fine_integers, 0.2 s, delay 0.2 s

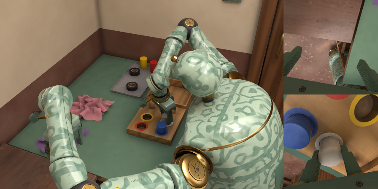R 371 -155 60, -12 -20 -97, 87 -50 0, 40. L 502 317 224, 0 0 -100, 0 -100 0, 110. Base. Camera -40 808 955, 39 -70 -59, -88 -47 -3
37130,-15479,6010,26048,15006,-3121,3959,50189,31692,22432,31413,16,-10,11000,0,0,0

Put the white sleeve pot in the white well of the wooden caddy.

37111,-15537,5860,26061,15009,-3123,5259,50203,31685,22418,31420,19,2,11000,-1,0,-1
